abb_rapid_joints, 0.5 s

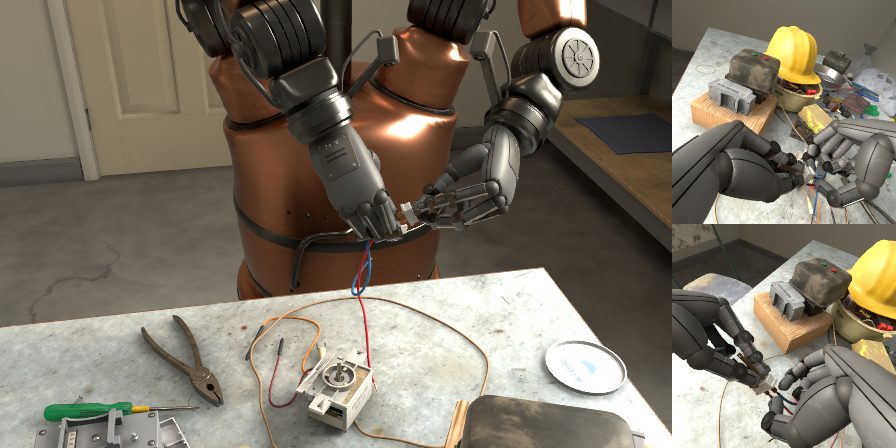R joints -1 31 9 107 -12 18 28, 514 -37 160, -21 49 -84, 97 -2 -25, 3, tips 15 28 91, 15 51 92, 5 36 62, -8 34 55. L joints -27 37 -30 115 106 40 -59, 518 -7 178, -6 -88 -47, -97 -7 25, 0, tips 13 -34 105, 20 -43 106, 5 -43 105, -8 -36 48. Torso joints 13. Camera 1094 -199 519, -85 15 -51, 18 98 0
T_ROB_R: MoveAbsJ [-1.5,31.3,8.5,106.8,-11.8,17.5,28.5], vmax, fine, tool0;
T_ROB_R: g_MoveTo 3.2;
T_ROB_R: Set_thumb [14.7,27.9,91.0];
T_ROB_R: Set_index [15.2,50.9,92.1];
T_ROB_R: Set_middle [5.5,36.4,62.4];
T_ROB_R: Set_ring [-8.3,34.0,55.3];
T_ROB_L: MoveAbsJ [-26.9,37.3,-29.6,114.8,106.2,39.7,-59.2], vmax, fine, tool0;
T_ROB_L: g_MoveTo 0.0;
T_ROB_L: Set_thumb [12.5,-33.7,104.5];
T_ROB_L: Set_index [19.9,-42.5,105.7];
T_ROB_L: Set_middle [4.7,-42.8,104.8];
T_ROB_L: Set_ring [-8.4,-35.8,47.7];
Set_torso [13.3];

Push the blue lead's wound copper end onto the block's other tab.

T_ROB_R: MoveAbsJ [-1.9,31.5,8.3,106.9,-11.9,17.2,28.8], vmax, fine, tool0;
T_ROB_R: g_MoveTo 3.1;
T_ROB_R: Set_thumb [14.8,28.6,90.9];
T_ROB_R: Set_index [15.2,50.9,92.0];
T_ROB_R: Set_middle [5.5,37.1,62.0];
T_ROB_R: Set_ring [-8.2,34.1,54.7];
T_ROB_L: Set_thumb [14.0,-41.6,101.6];
T_ROB_L: Set_index [19.6,-41.4,104.2];
T_ROB_L: Set_middle [5.0,-39.3,103.1];
T_ROB_L: Set_ring [-8.3,-35.8,47.8];
